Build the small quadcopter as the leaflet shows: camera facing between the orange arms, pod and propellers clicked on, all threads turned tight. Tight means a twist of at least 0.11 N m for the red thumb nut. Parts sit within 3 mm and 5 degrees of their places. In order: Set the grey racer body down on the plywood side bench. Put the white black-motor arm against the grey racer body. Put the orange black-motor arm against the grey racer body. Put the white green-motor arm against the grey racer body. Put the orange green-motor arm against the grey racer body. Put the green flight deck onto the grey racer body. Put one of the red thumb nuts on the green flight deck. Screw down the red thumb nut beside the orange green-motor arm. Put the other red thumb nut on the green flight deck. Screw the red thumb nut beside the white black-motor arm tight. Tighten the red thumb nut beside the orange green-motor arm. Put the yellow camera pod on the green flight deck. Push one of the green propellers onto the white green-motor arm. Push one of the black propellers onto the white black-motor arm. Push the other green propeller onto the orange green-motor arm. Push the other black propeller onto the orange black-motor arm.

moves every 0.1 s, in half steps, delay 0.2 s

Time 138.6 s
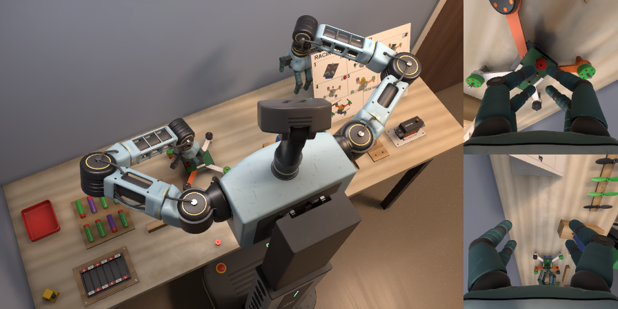C561 R559802489500600500542500409085t519449631i519550631m481551631r481450631e629757458 L470850439507599515410500544016t518516631i519484631m481484631r481516631e417766380

hold
L501480497t500501500i500499500m500499500r500502500
L501462497
L501462497
Lt500501500m500499500
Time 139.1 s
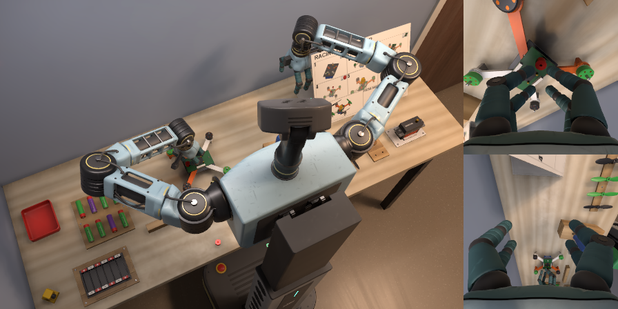C561 R559802489500600500542500409085t519449631i519550631m481551631r481450631e629757458 L470849439507599515410500543017t518516631i519483631m481483631r481517631e417765379

hold
hold
hold
B497503500
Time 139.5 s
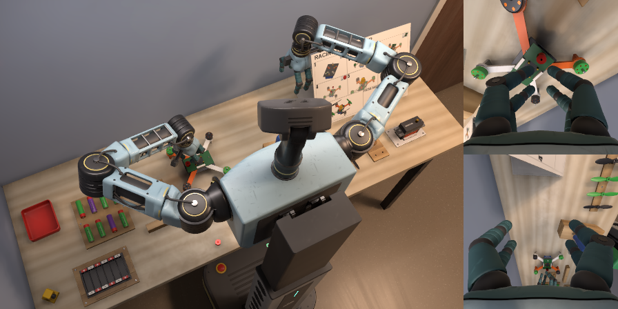C561 R559802489500600500542500409085t519449631i519550631m481551631r481450631e629757458 L470845439507599515410500543019t518518631i519483631m481482631r481518631e417764378

B488511500
B477522499
B471528499
B472526500
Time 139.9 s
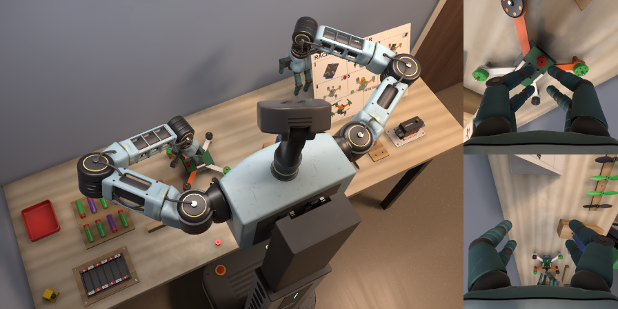C561 R558803485500600499542499409085t519449631i519550631m481551631r481450631e627757452 L469845435507599515410500543019t518518631i519483631m481482631r481518631e415764372

B481517500
hold
hold
hold
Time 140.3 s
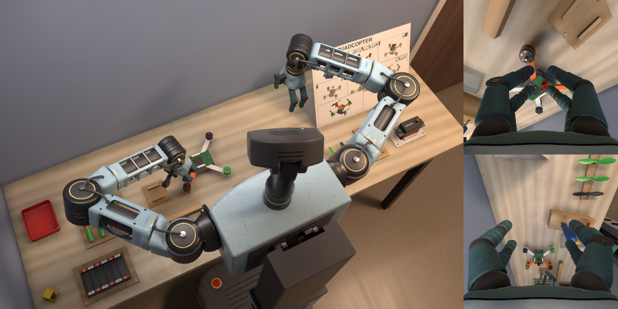C561 R553801470500600501542500409085t519449631i519550631m481551631r481450631e623757442 L465845421507598516410500543019t518518631i519483631m481482631r481518631e412764362

L501500502
hold
hold
hold
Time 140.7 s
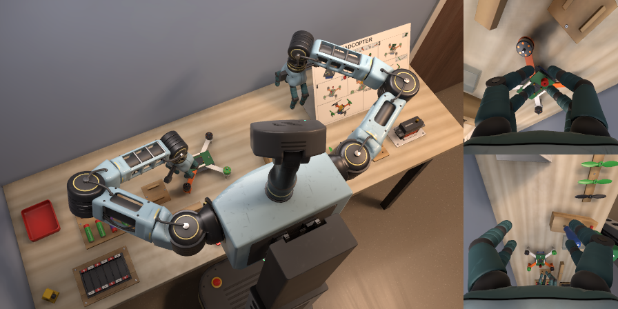C561 R555802473500600500542500409085t519449631i519550631m481551631r481450631e624757442 L466845423507599515410500543019t518518631i519483631m481482631r481518631e412764363

hold
hold
hold
hold
